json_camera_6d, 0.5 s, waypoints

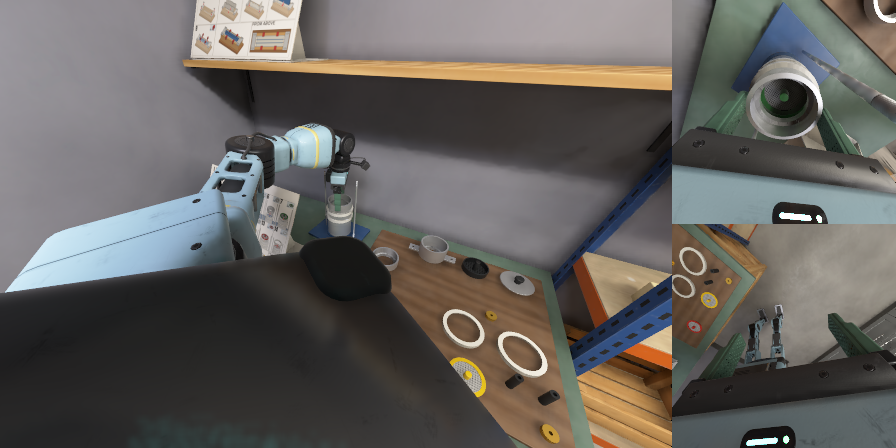R 459 184 -48, 1 79 61, 44 55 -71, 110. L 14 -87 819, 0 79 62, -15 61 -78, 89. Base. Head 64 38. Camera 598, 0 -79 -62
{"right": {"position": [0.459, 0.184, -0.048], "rotation": [0.898, -0.273, 0.345, 0.440, 0.549, -0.711], "gripper": 0.110}, "left": {"position": [0.014, -0.087, 0.819], "rotation": [0.988, 0.092, -0.122, -0.153, 0.609, -0.778], "gripper": 0.089}, "base": [0.000, 0.000, 0.000], "head": [1.118, 0.664]}

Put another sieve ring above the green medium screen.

{"right": {"position": [0.459, 0.184, -0.048], "rotation": [0.898, -0.273, 0.345, 0.440, 0.549, -0.711], "gripper": 0.110}, "left": {"position": [0.014, -0.082, 0.822], "rotation": [0.988, 0.092, -0.122, -0.153, 0.609, -0.778], "gripper": 0.081}, "base": [0.000, 0.000, 0.000], "head": [1.116, 0.664]}
